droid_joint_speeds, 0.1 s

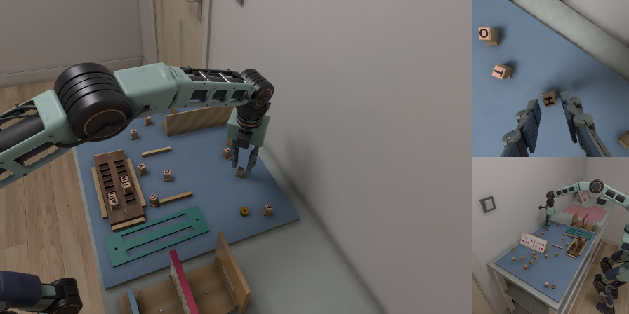R joints -3 63 15 49 -9 63 -36, 719 130 75, 8 10 -99, 75 -66 0, 31. Torso joints 335. Base. Camera 351 -426 781, 37 59 -72, 90 -42 11

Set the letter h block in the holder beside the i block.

[0.01, 0.03, -0.02, 0.22, -0.01, -0.30, 0.06, 0.78, 0.001, 0.000, 0.000, 0.00]
